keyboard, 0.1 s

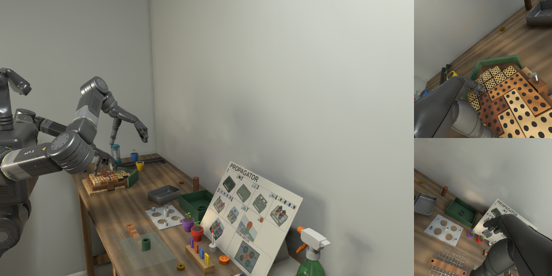R -296 334 1278, 0 100 0, 93 0 38, 96, tips 15 -12 123, 21 106 124, 4 106 125, -13 107 122, -28 104 102. L -552 645 1811, 4 100 -3, -88 2 -48, 91, tips 15 7 125, 23 -100 126, 6 -98 125, -10 -42 56, -22 -42 51. Base. Camera 713, 0 25 97, 100 1 0

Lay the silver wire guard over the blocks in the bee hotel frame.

L> z5 ring 0 -1 3 little 0 1 1
